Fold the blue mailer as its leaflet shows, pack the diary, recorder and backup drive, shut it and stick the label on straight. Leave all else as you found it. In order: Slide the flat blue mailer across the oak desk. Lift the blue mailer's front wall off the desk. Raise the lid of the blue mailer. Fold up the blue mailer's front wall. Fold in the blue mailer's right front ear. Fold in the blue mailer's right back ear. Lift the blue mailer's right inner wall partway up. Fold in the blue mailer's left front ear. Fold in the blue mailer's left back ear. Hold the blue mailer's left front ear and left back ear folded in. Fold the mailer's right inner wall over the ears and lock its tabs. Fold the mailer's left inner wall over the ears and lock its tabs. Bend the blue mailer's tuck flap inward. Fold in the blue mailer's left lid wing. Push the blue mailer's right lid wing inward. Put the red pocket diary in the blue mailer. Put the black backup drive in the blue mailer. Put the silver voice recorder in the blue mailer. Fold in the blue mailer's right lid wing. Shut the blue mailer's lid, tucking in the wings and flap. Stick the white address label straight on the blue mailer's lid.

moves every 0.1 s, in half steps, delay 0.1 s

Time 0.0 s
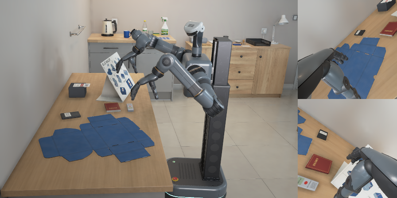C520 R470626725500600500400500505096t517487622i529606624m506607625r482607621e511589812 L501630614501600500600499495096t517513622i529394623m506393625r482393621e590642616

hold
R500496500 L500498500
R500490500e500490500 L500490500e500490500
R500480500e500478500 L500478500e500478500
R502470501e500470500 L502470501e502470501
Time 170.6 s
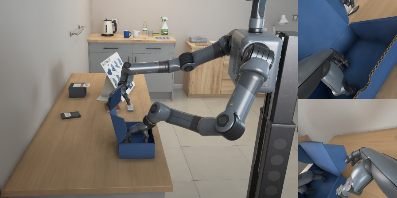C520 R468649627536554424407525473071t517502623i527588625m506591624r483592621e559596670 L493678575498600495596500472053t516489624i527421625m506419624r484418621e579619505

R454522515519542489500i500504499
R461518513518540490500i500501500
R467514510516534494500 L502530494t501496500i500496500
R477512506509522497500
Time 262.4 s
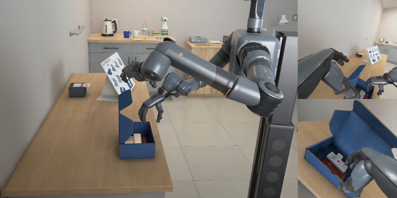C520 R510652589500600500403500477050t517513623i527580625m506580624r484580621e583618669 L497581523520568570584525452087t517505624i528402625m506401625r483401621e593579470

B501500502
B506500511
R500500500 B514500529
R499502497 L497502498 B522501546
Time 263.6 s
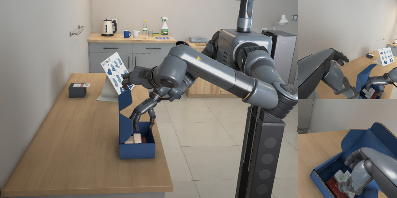C520 R500652568500600500408500460050t517513623i527580625m506580624r484580621e558619660 L499581502507568573591525467087t517505624i528402625m506401625r483401621e602579466

hold
hold
hold
hold
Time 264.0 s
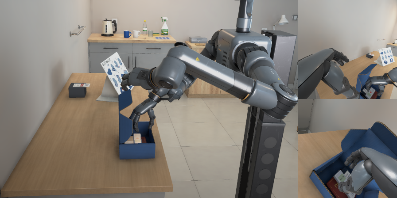C520 R500652568500600500408500460050t517513623i527580625m506580624r484580621e558619660 L499581501507568573591525467087t517505624i528402625m506401625r483401621e602579466

hold
R499498516497498498500t500503500i500497500m500497500r500498500 L494514506501500498500t500497500i500502500m500503500r500504500
R499494535493496496500t500504500i500498500m500499500 L487528516501500496500t500492500i499507500m500509500r501509500
R498488565486494493500t501513499i499493499m500497500 L479548532503500492500t500489500i499510500m500512500r501512500
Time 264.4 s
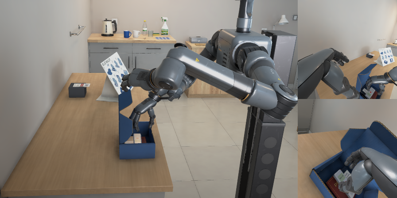C520 R500652570501600499409500459048t517514623i526578625m506579624r485579621e558619662 L498583502508568573591525467083t517503624i528404625m506403625r483404621e602579466

R499484590480492490500t500502500i500499500m500500501 L472566544502500489500t500490500i499510500m500512500r501512500
R498484606479490489500t500498500m500499500 L465578549503500488500t500490500i499510500m500512500r501512500
R495482609477490487500 L462582551503500488500t500490500i499510500m500505500r500505500
R496482608478490486500m500499500 L463584550503500488500t500492500i500503500m500505500r500505500
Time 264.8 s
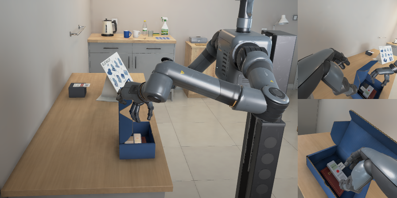C520 R500649589509598485411501454043t517518623i526576625m506578624r485578621e566617679 L492598511514565574593517467056t517490624i527417625m506419625r484419621e596583467

R498482606478490486500e541450591 L465584546503500488500t500498500i500504500m500503500
R498482609477490487500 L464584548503500488500t500502500i500501500m500501500
R496482608477490487500 L463584550503500488500t500495499i500506499m500502499e456530524
R489482600477490485500 L463584550502498489500t500498500i500501500m500501500
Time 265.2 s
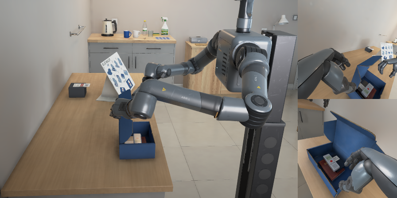C520 R500645612520593469415501447044t517517623i526577625m506577624r485578621e576607699 L484616522521561576594509466049t517486624i526422625m506421625r485422621e587590471

R478484588477492485500 L465580546502498489500t500495499i500503499m500502500
R454484559474498485500 L470568538502500489500t500501500i500499500m500500501
R431482529470502483500 L478550526502500494500t500501500
R413480505470504480500 L488528514499498497500
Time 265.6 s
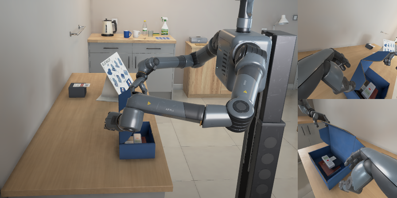C520 R493641627531583453417499444044t517516623i526577625m506577624r485578621e579599706 L478631532526558577594502466043t517483623i526424625m506422625r485422621e577597478

R406482494470506480500 L497510505
R409482489472506481500 L500502500500500500500
R418486490474506485500
R439490491480506490500
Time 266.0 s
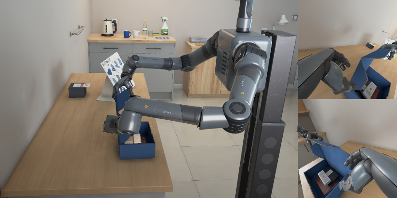C520 R474636625540565435415499447044t517516623i526577625m506577624r485578621e563603695 L477634533527558577594501466045t517484624i526423625m506422625r485422621e575599480

R464494496488504492500m500501500
R486496500
R497498501
hold
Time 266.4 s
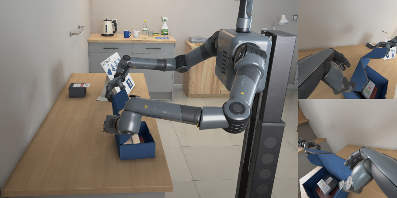C520 R467634624541558429414499449044t517516623i526577625m506577624r485578621e555602687 L477634533527558577594501466045t517484624i526423625m506422625r485422621e575599480

hold
R498502506t500497500i500503500m500503500r500502500 L505502492
R497502515t500491500i501509500m500510500r499508500 L514502485
R492502526501502498500t500486500i501515500m500514500r499513500 L532506480496504502500
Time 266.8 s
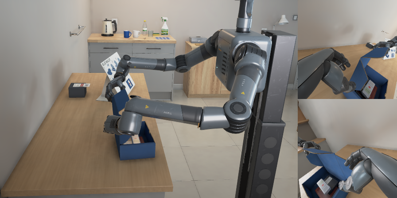C520 R467635625541558430414499449045t517516623i526577625m506578624r485578621e555602687 L477634532527558577594501466045t517484624i526423625m506422625r485422621e576599480

R483506530502506497500i501515499 L548510481490510505500
R464520519510512492500i501512499m500505500 L565514495480518508500
R445536504516520487500i501506499 L578516508472524513500
R435546493519528482500i500499500 L583518519469528515500e549464470
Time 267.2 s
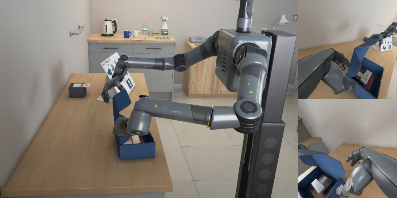C520 R461638630539560430411505455074t517502623i528595624m506591624r483591621e553600686 L489637529530567568591502458045t517484624i526423625m506422625r485422621e583597476

R435548486520534477500i500496501 L583520523469530515500
R448544485517538478500i500496501 L569520526470532516500
R463542488515540481500 L550520530472532520500
R474536492513538484500 L527520535476534522500
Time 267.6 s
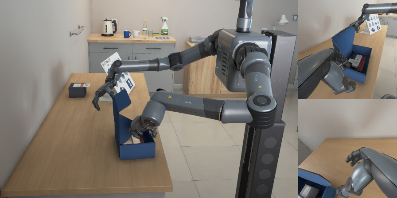C520 R448648627531563429405525480073t517502623i528592625m506591624r483591621e545597678 L506642533532584543579501438045t517484624i526423625m506422625r485422621e592590470

R481530492510532485500 L513522535479536522500
R490520493507520490500 L504522534480536520500
R493510496503510495500 L504524534479536522500
R497504498 L507524533480536523500
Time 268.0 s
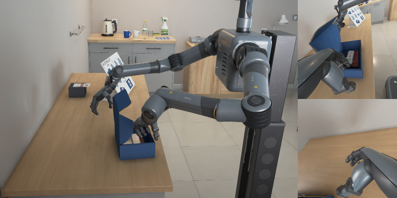C520 R445653626523565428406534500073t517502623i528592625m506591624r483591621e545598676 L508647539527593523562501421045t517484624i526423625m506422625r485422621e589590471

L508524532480536523500
L505526532480536523500
L501530532480534523500
L493542529483530522500
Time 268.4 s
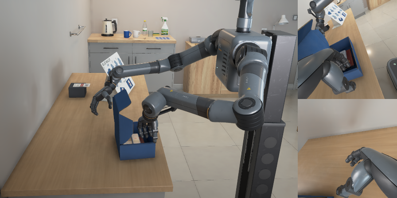C520 R444653626523565428406534502073t517502623i528592625m506591624r483591621e544598676 L509653546512599500535496406045t517484624i526423625m506422625r485422621e584593474

L486554525489526521500
L486568517493518514500
L490578508496510509500
L493576503
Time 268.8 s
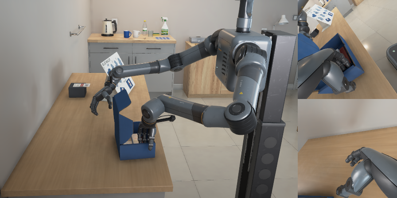C520 R444653626523565428406534502073t517502623i528592625m506591624r483591621e544598676 L506666550499600491520491402045t517484624i526423625m506422625r485422621e579599478

L497566501
L498546499
L500528500
L502518497
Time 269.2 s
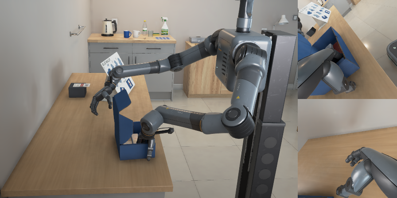C520 R444653626523565428406534501073t517502623i528592625m506591624r483591621e544598676 L505678551497600491519492402044t517484624i526425624m506422625r485422621e579605482

L501518496i500497501
Li500496501m500500499
hold
Li501494501
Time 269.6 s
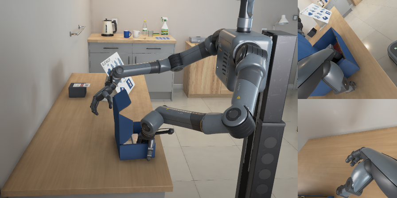C520 R445653626523565428406534501073t517502623i528592625m506591624r483591621e544598676 L505678551496600493519493402043t517484624i526426624m506423624r485422621e579605483

Li501493501
hold
Li501492502
R496502499
R494504501 Li501491502
hold
Li501490501
